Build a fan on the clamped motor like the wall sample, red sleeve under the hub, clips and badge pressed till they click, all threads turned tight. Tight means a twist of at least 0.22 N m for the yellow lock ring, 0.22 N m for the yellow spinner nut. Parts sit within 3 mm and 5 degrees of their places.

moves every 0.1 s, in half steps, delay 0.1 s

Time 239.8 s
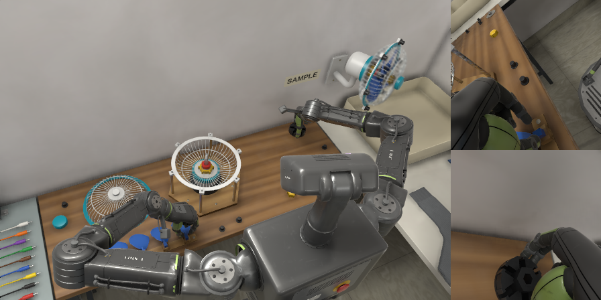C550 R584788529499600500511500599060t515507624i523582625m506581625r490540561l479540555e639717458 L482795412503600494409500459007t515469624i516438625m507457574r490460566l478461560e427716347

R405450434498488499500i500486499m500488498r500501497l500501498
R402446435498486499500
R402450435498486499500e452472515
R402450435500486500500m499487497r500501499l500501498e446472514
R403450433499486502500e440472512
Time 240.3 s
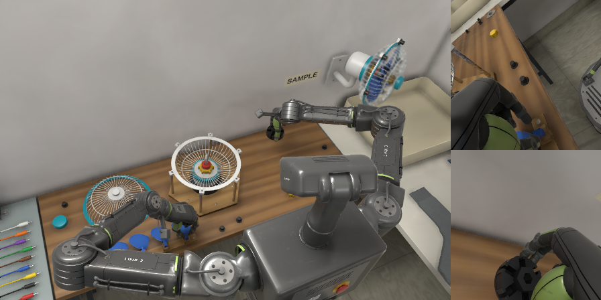C550 R558775512500600500499500600060t515508624i524583625m507582625r490541557l479541552e629710461 L482795412503600494409500459007t515469624i516438625m507457574r490460566l478461560e427716347

R406454432499486502500e439476510
R405452434500484500500r499501499e433476508
R403452433500484500500e426474505
R402456435500484500500e421476501
R402460435500482500500e420478497
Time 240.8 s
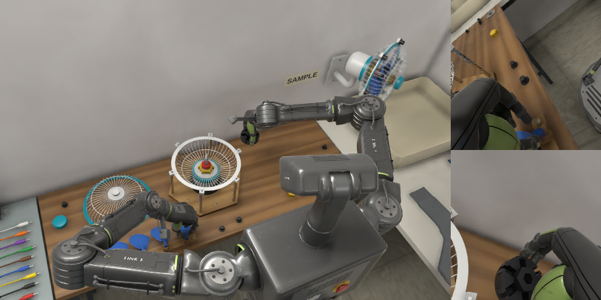C550 R531763494500600500484500599059t515508624i524582625m506582625r490542556l478542551e612703463 L482795412503600494409500459007t515469624i516438625m507457574r490460566l478461560e427716347

R403462433500480500500e420480492
R403466433499478502500e419482488
R407476434499478502500
R416486440499480502500
R443504458500486500500
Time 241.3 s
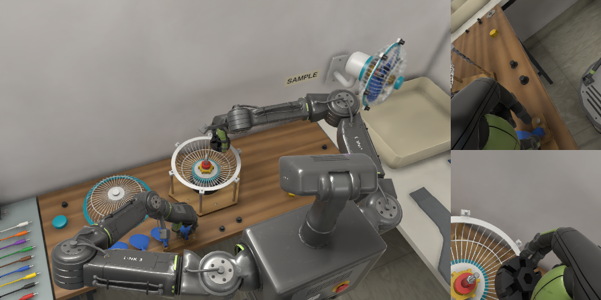C550 R505754476500600500466500594059t515508624i524582625m506582625r490542556l478542551e590698461 L482795412503600494409500459007t515469624i516438625m507457574r490460566l478461560e427716347

R470516478500492500500
R490514492
R501504498
hold
hold
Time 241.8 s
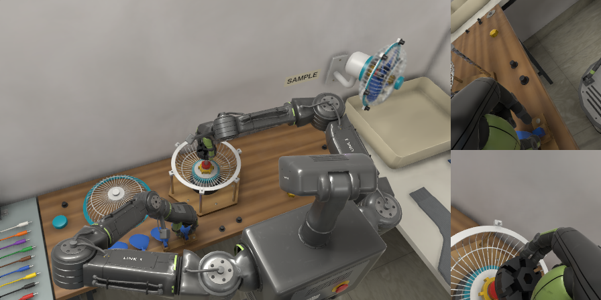C550 R496756470500600500460500592059t515508624i524582625m506582625r490542556l478542551e582700459 L482795412503600494409500459007t515469624i516438625m507457574r490460566l478461560e427716347

hold
hold
R504498499
hold
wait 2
R502500501499494502500
